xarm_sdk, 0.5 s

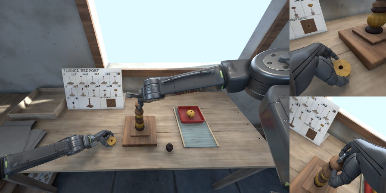R 528 31 1025, -2 25 -97, 100 5 -1, 25, tips 13 13 90, 14 64 92, 5 37 60, -9 34 54, -18 33 48. L 456 196 802, -3 -58 -82, -100 5 0, 34, tips 13 -7 105, 13 -72 106, 5 -36 63, -8 -33 55, -18 -32 50. Base. Head 0 42. Camera 138 1 1434, 74 0 -67, 0 -100 0
right.set_servo_cartesian([527.8, 31.1, 1025.3, -179.5, -14.5, 92.7])
right.set_gripper_position(260)
right.move_thumb(13.0, 13.0, 90.4)
right.move_index(13.5, 63.8, 91.7)
right.move_middle(5.3, 36.6, 60.2)
right.move_ring(-8.6, 34.0, 53.9)
right.move_little(-18.1, 33.5, 48.0)
left.set_servo_cartesian([456.0, 196.0, 802.4, -180.0, -35.2, -92.7])
left.set_gripper_position(361)
left.move_thumb(12.8, -7.2, 104.5)
left.move_index(12.6, -71.7, 105.6)
left.move_middle(4.9, -36.5, 62.6)
left.move_ring(-8.4, -33.3, 55.1)
left.move_little(-17.9, -32.4, 50.2)
base.move(0.0, 0.0, 0.0)
head.move(-0.1, 42.0)

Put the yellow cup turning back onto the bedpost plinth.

right.set_servo_cartesian([523.8, -19.5, 1030.9, -179.4, -14.0, 92.7])
right.set_gripper_position(364)
right.move_thumb(12.5, 7.2, 93.1)
right.move_index(12.5, 71.8, 93.7)
right.move_middle(5.3, 36.6, 62.2)
right.move_ring(-8.6, 34.0, 55.1)
right.move_little(-18.1, 33.5, 49.0)
left.set_servo_cartesian([456.0, 196.1, 800.2, -179.9, -35.1, -92.7])
left.set_gripper_position(154)
left.move_thumb(13.0, -15.0, 103.7)
left.move_index(13.3, -63.6, 104.6)
left.move_middle(4.9, -36.5, 59.6)
left.move_ring(-8.4, -33.3, 52.1)
left.move_little(-17.9, -32.4, 48.2)
base.move(-0.1, 0.0, 0.0)
